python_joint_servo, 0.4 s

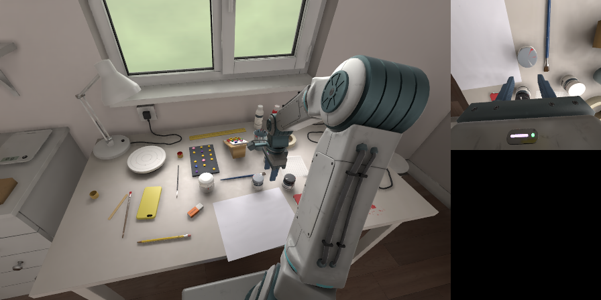R joints 40 24 26 116 -15 44 86, 477 -136 834, 0 0 -100, 100 0 0, 49. Torso joints 403. Base. Head -11 42. Camera 5 134 1421, 72 -14 -67, -20 -98 0
arm.servo_j([0.694, 0.417, 0.456, 2.024, -0.261, 0.761, 1.494])
arm.gripper.move(0.049)
torso.move(0.403)
base.move(0.000, 0.000, 0.000)
head.move(-0.197, 0.740)

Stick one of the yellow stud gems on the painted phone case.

arm.servo_j([0.498, 0.498, 0.473, 1.912, -0.308, 0.808, 1.717])
arm.gripper.move(0.035)
